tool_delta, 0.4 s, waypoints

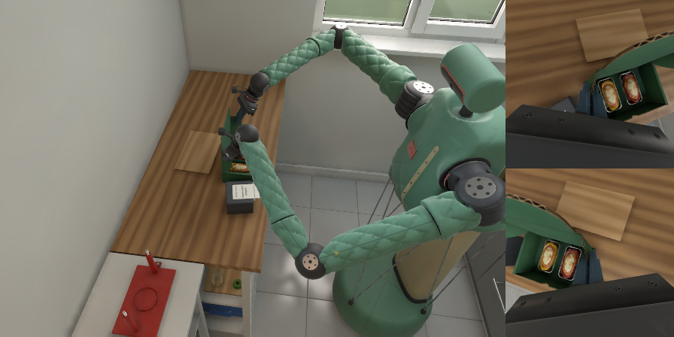R -67 1103 1319, -49 86 -17, -34 -1 94, 3. L -103 1105 1083, -42 86 30, 60 1 80, 3. Base. Camera 1274, 0 73 68, 100 0 0

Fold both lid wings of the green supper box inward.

R492486500481505528502 L494513500518504472502 B500500500
